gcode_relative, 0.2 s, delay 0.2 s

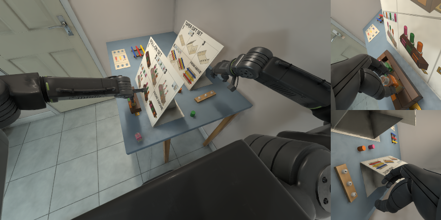R 422 -439 190, 18 -50 -84, 94 35 0, 36, tips 13 15 104, 20 64 105, 5 63 105, -9 34 55, -18 33 50. L 557 -13 76, 0 0 -100, -100 1 0, 19, tips 13 -23 105, 20 -55 105, 5 -55 105, -8 -36 47, -18 -35 43. Base. Camera 120 -30 539, 53 -22 -82, -38 -92 0

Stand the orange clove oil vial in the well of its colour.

T1 G91 G1 X0.0 Y0.0 Z0.0 A0.0 B0.0 C0.0 S35.6
T2 G91 G1 X-0.2 Y0.6 Z-3.1 A0.0 B0.0 C0.0 S4.7
